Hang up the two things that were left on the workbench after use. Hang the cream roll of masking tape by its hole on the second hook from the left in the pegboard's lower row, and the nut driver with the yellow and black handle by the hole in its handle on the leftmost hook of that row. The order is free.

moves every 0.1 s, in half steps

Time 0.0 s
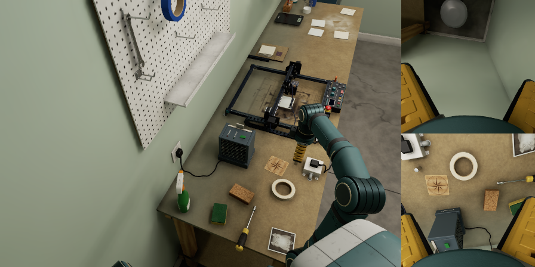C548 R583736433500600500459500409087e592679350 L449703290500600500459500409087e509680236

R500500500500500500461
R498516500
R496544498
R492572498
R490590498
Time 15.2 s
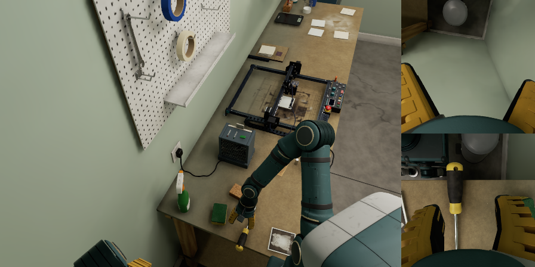C548 R523800386480593469405489529056e576680403 L449676291500600500459500409087e509653236

R515564458474512489500e489570554
R511552466480508492500e495562542
R509536476486506496500e495544528
R506522484492504498500e496526516
R502512492496502498500
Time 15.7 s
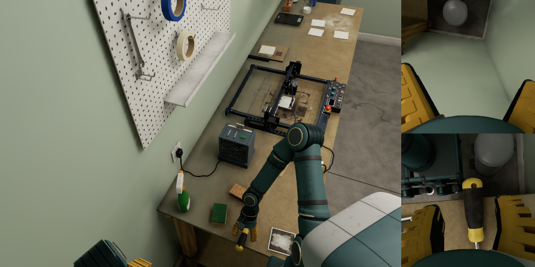C548 R526811378483588457407500536056e574694413 L449676290500600500459500409087e509653236

hold
hold
hold
R496520502500506500500
R492542504500512500500
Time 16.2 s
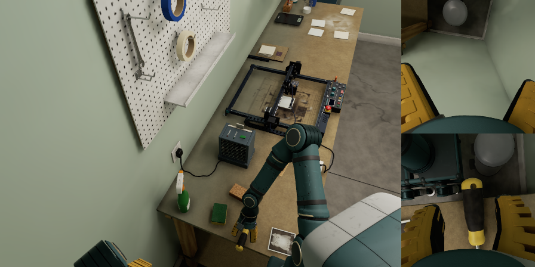C548 R525812378483588457407500538056e573696414 L450676290500600500459500409087e509653236

R492548504
R494544504500504500500
R498536500
R500532500
R502518500
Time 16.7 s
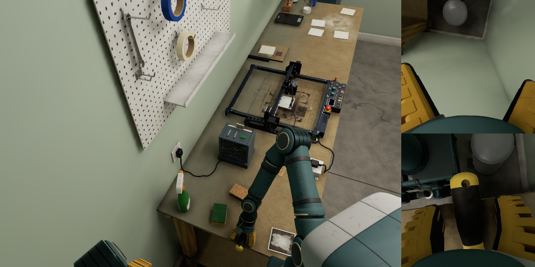C548 R524824379481588457409501542056e567705418 L449676290500600500459500409087e509653236

hold
R500500500
R500500500500500500460
R500500500500500500460
R500500500500500500460
hold
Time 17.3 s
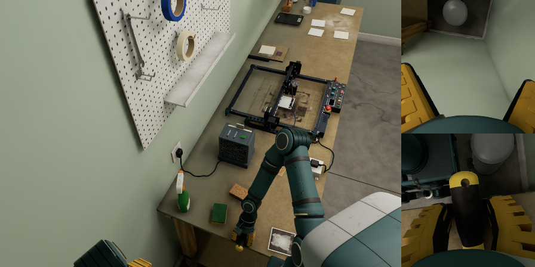C548 R524824379481588457409500542033e567706418 L449676291500600500459500409087e509653236

R500500500500500500460
R500502500500500500490
R500498498500500500490
R500474498500500500490
R498448500500500500490
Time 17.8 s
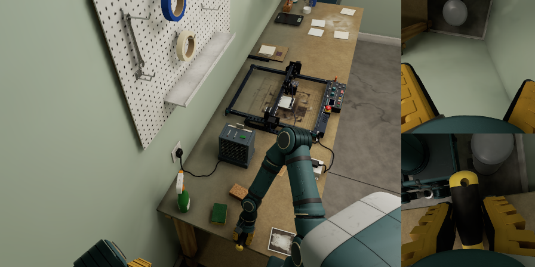C548 R524820379481588457409500542029e568704418 L449676291500600500459500409087e509653236

R500430500500500500490
R500434500500500500490
R500458500500500500490
R500486500500500500490
R500498500500500500490
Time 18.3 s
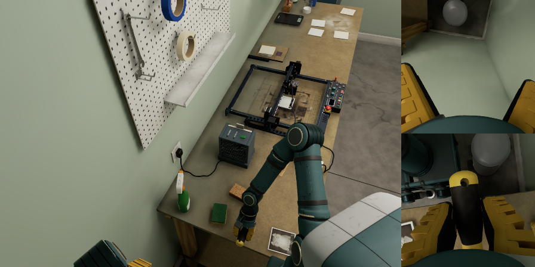C548 R524809379481588457409500542028e573693412 L449676291500600500459500409087e509653236

Re504504500
hold
hold
R500500500
hold
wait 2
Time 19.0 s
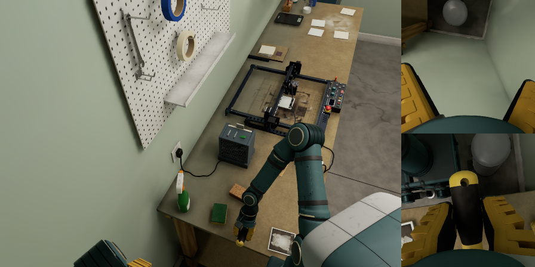C548 R524809379481588457409500542028e574693412 L449676291500600500459500409087e509653236

Re486492496
Re474484491
Re468482489
Re468482487
Re468484487
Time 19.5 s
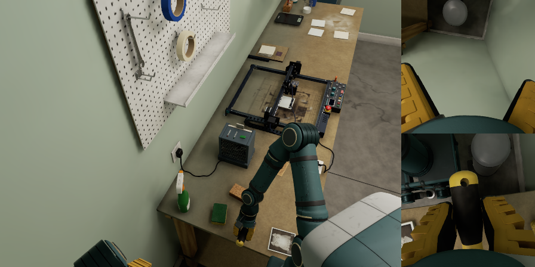C548 R524809379480588457409500542028e568690410 L449676290500600500459500409087e509653236

Re470486487
Re470486487
Re470486487
Re470488487
Re470488487
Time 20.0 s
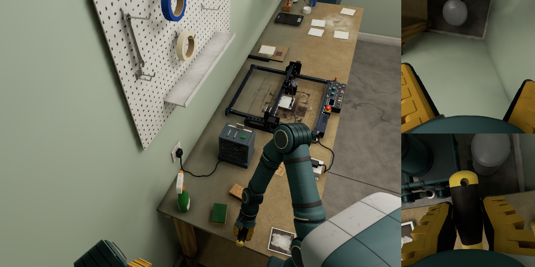C548 R524809379480588457409500542028e561687407 L449676290500600500459500409087e509653236

Re468488487
Re468490487
Re466490485
Re464490483
R498496500e466488479
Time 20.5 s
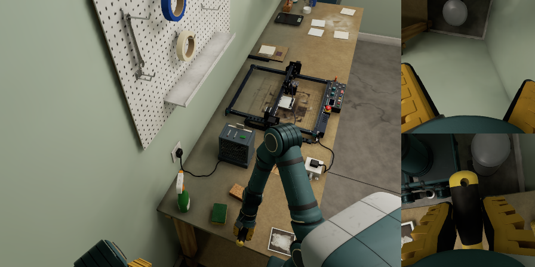C548 R524809379480588457409500542028e552684404 L449676291500600500459500409087e509653236

R494478506502504502500e487476474
R488456514502510506500e511460468
R483432522502514508500e531444457
R479418528500518508500
R475408529500520510500
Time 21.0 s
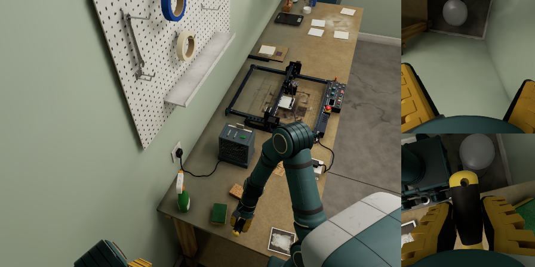C548 R520794384470587461415495552028e556672394 L449676290500600500459500409087e509653236

R471402531502522510500
R471398533502522510500
R473400533502522512500
R473400533502522512500
R473400533500522512500
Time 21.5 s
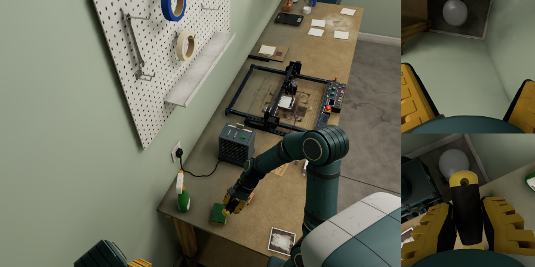C548 R512767393454584470429486569028e572659377 L449676291500600500459500409087e509653236

R471398533500522512500
R471400531502520512500
R471398533502522512500
R473400533502522510500
R473400533502522510500
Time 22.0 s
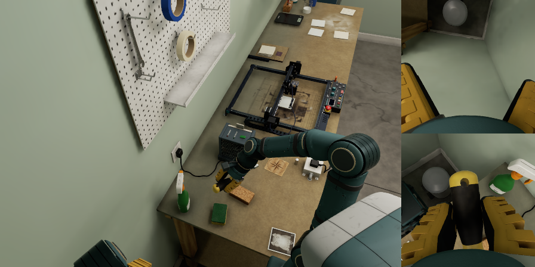C548 R505739401441578481446478581028e585654364 L449676290500600500459500409087e509653236

R471400533502522512500
R471398533502522512500
R471398533502522512500
R473402531500522512500
R473398533502522512500
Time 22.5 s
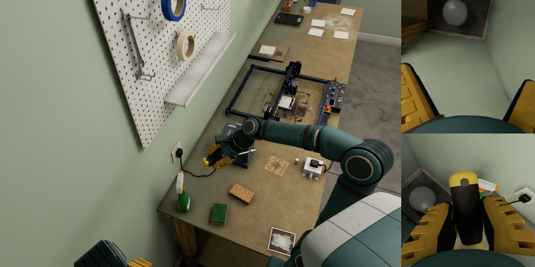C548 R497712410430571495466473590028e591653358 L449676291500600500459500409087e509653236

R473398533502522512500
R473398533502522512500
R471398533502522512500
R471400531502522510500
R471400533502522510500
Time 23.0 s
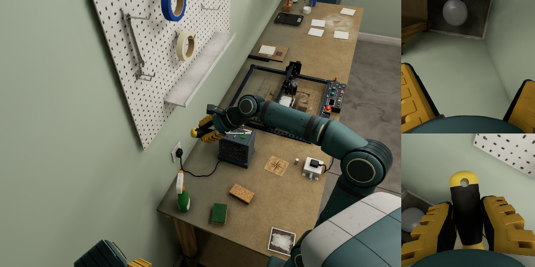C548 R491688418424565509486470594028e590653357 L449676291500600500459500409087e509653236

R473400533502522512500
R473400533502522512500
R473400533502522512500
R471398533502524512500
R469402533502522512500
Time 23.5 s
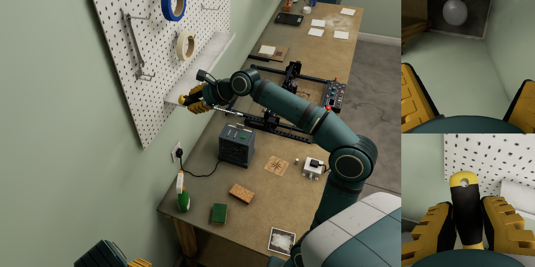C548 R482658428422556527511469594028e584653361 L449676290500600500459500409087e509653236

R463414533502518510500
R457426533502514508500
R451442531
R447454527500504502500
R451466523
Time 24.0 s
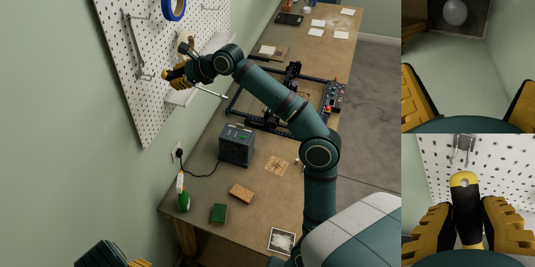C548 R470641436422552534520470593028e568657372 L449676291500600500459500409087e509653236

R460476519
R478486509
hold
hold
R502500500
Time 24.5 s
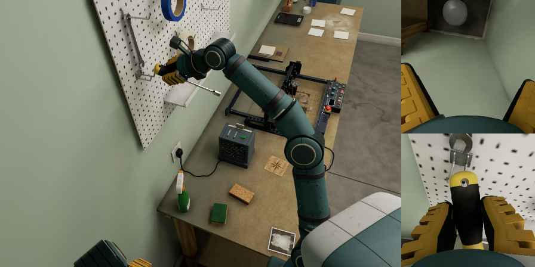C548 R466639438422552534521469593028e559660376 L449676290500600500459500409087e509653236

hold
R494502502
R492502502498500500500
R492504502
R494506502
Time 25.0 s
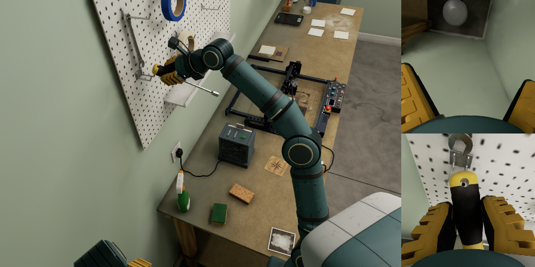C548 R465639438422552534521470593028e557660377 L449676290500600500459500409087e509653236

R496508502
R496510502
R496510502
R494510502
R494508504
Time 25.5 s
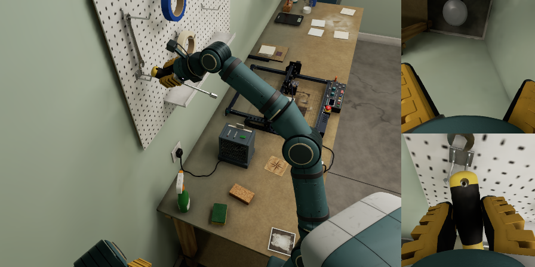C548 R463642439422552534521470593028e558660377 L449676291500600500459500409087e509653236

R494510504
R496510502
R496510502
R496508502502500502500
R498508502502500504500
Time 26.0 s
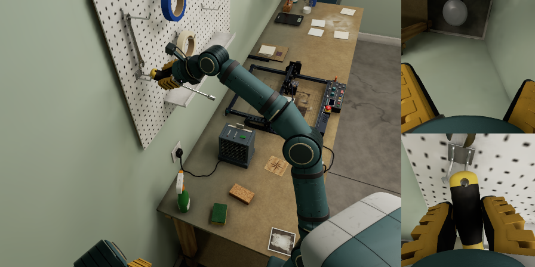C548 R462644440421551534521470593028e558660377 L449676290500600500459500409087e509653236

R498506500502500506500
R498504500504500506500
R498504500504500506500
R498506500504500506500
R498506502
